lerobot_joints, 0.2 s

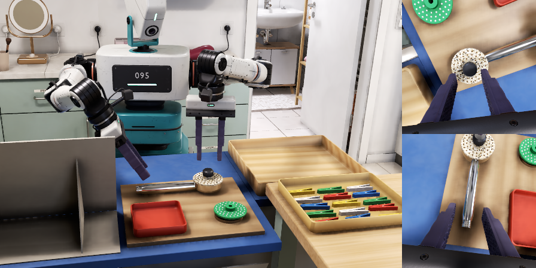R joints 88 0 -53 34 -92 96 -65, 596 35 84, -10 52 -85, 98 18 0, 48. L joints 104 29 -85 65 -84 106 34, 564 215 114, 0 0 -100, -5 -100 0, 44. Torso joints 194. Base. Camera 1777 137 634, -93 4 -35, 4 100 2
{"right_j1.pos": 88.1, "right_j2.pos": -0.2, "right_j3.pos": -53.5, "right_j4.pos": 34.4, "right_j5.pos": -91.8, "right_j6.pos": 96.0, "right_j7.pos": -65.2, "right_grip.pos": 38, "left_j1.pos": 103.8, "left_j2.pos": 28.7, "left_j3.pos": -84.5, "left_j4.pos": 64.6, "left_j5.pos": -84.2, "left_j6.pos": 106.2, "left_j7.pos": 34.4, "left_grip.pos": 34, "t1.pos": 194.1, "forward.pos": 0.0, "left.pos": 0.0, "turn_left.pos": 0.0}

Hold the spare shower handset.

{"right_j1.pos": 87.2, "right_j2.pos": -0.5, "right_j3.pos": -53.8, "right_j4.pos": 34.7, "right_j5.pos": -92.2, "right_j6.pos": 94.8, "right_j7.pos": -64.7, "right_grip.pos": 35, "left_j1.pos": 102.9, "left_j2.pos": 28.9, "left_j3.pos": -84.7, "left_j4.pos": 65.1, "left_j5.pos": -84.6, "left_j6.pos": 105.2, "left_j7.pos": 34.5, "left_grip.pos": 34, "t1.pos": 194.1, "forward.pos": -0.1, "left.pos": 0.0, "turn_left.pos": 0.0}
